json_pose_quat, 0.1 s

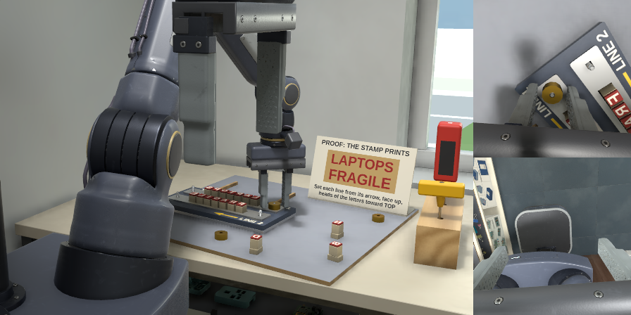R 364 -98 338, 0 0 -100, 0 -100 0, 110. L 121 600 45, 0 -1 -100, -78 -62 1, 35. Base. Camera 553 -505 427, -41 88 -24, 90 43 1
{"right": {"position": [0.364, -0.098, 0.338], "rotation": [0.001, 1.000, 0.000, -0.001], "gripper": 0.110}, "left": {"position": [0.121, 0.600, 0.045], "rotation": [0.005, 0.901, -0.434, 0.002], "gripper": 0.035}, "base": [0.000, 0.000, 0.000]}

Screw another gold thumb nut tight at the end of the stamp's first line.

{"right": {"position": [0.364, -0.098, 0.337], "rotation": [0.000, 1.000, 0.000, -0.001]}, "left": {"position": [0.120, 0.601, 0.047], "rotation": [0.004, 0.902, -0.432, 0.002]}}
